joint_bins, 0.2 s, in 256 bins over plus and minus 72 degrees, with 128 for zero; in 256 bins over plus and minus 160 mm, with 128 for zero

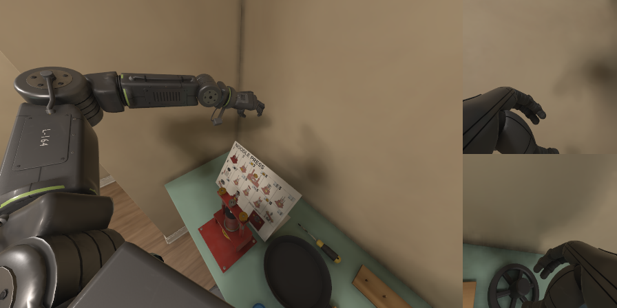R joints 54 71 -123 65 25 -25 135, 331 -650 68, 0 1 -100, 38 -92 -1, 39, tips 12 14 104, 20 65 105, 6 65 105, -8 34 55, -18 33 50. L joints 118 54 -119 101 96 -19 -30, 622 176 508, 62 -2 -79, -33 90 -27, 41, tips 12 -13 105, 20 -66 106, 5 -66 105, -8 -34 55, -18 -33 50. Torso joints 927. Base. Camera 128 32 801, 65 30 -70, 41 -91 0

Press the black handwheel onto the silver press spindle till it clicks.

127 125 128 123 130 130 128 121 128 128 128 128 128 128 128 128 128 128 128 128 128 128 128 128 128 128 128 128 128 128 128 128 128 128 128 128 128 128 128 128 128 128 128 128 128 128 128 128 128 128
